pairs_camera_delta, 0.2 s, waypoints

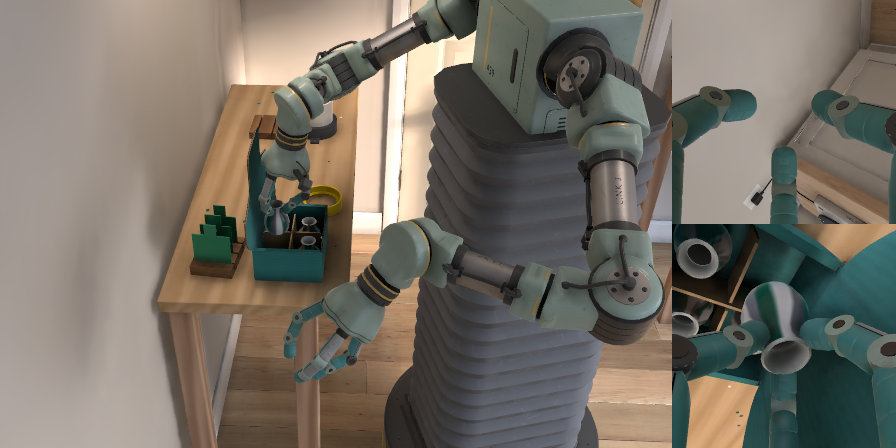R -119 -38 1552, -22 78 59, -97 -21 -8, 24, tips 0 -19 146, 18 10 146, -18 10 146. L -46 206 1128, -64 73 24, 69 42 59, 40, tips 0 28 146, 24 -14 146, -24 -14 146. Base. Camera 1042, 0 -81 -59

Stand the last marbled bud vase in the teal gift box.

R: position x=-6 y=+10 z=+5 rotation rx=+0.0 ry=+0.2 rz=+0.4 grip=-15 thumb thumb_x=+0 thumb_y=+8 thumb_z=-4 index index_x=-11 index_y=-6 index_z=-5 middle middle_x=+10 middle_y=-5 middle_z=-5 | L: position x=+0 y=+0 z=+0 grip=+1 thumb thumb_x=+0 thumb_y=+0 thumb_z=+0 index index_x=+0 index_y=+0 index_z=+0 middle middle_x=+0 middle_y=+0 middle_z=+0 | base forward=+0 left=-1 turn_left=+0.0
